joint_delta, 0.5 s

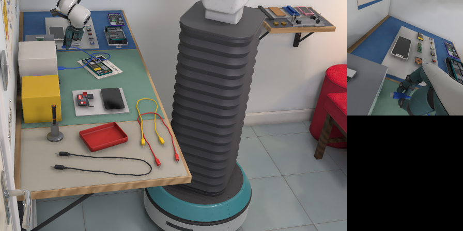R joints -25 81 83 -127 90 -22, 214 -629 56, 13 -23 -96, -89 -45 -2, 6, tips 12 35 124, 25 53 126, 5 57 125, -11 43 56, -22 42 51. Torso joints 436. Base. Camera 1886 428 1020, -79 -25 -56, -35 93 8

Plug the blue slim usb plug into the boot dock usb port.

R701391343441632370494t506525490i495486494m500490495r500500500l500500501 B500500500
